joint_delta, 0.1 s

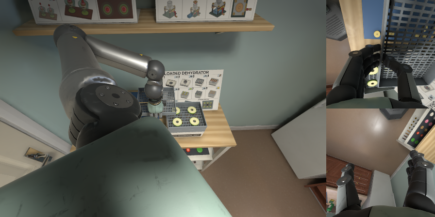R joints -36 139 49 109 -77 36 58, 491 -272 459, 0 0 -100, 0 100 0, 126, tips 0 -75 145, 23 74 147, 0 74 147, -23 74 147. L joints 55 96 -76 141 -76 -24 14, 284 438 198, 10 16 -98, 49 85 19, 0, tips 0 8 144, 23 -7 146, 0 -7 146, -23 -7 146. Torso joints 923. Base. Head 58 52. Camera 95 65 782, 33 52 -79, 85 -53 0

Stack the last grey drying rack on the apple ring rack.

R502498500503500500501500 L506454516499456496551500t500469478i500518491m500517492r500519491 B500500500
